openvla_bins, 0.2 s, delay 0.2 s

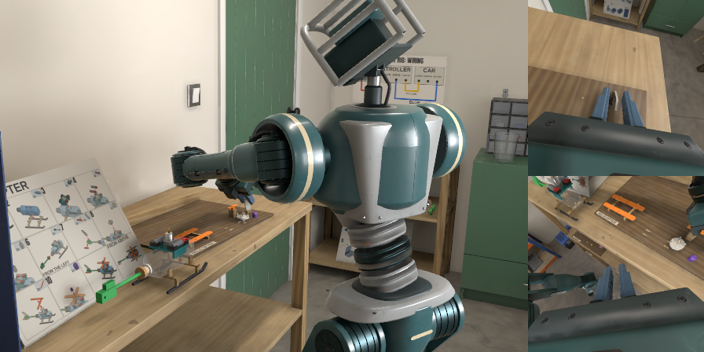R 69 61 1607, -67 74 -7, -36 -24 90, 12. L -55 75 1837, 36 54 76, 87 12 -49, 22. Base. Camera 1423, 2 -97 -24

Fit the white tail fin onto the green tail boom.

128 128 128 128 128 128 29 128 128 128 128 128 128 52 128 128 128
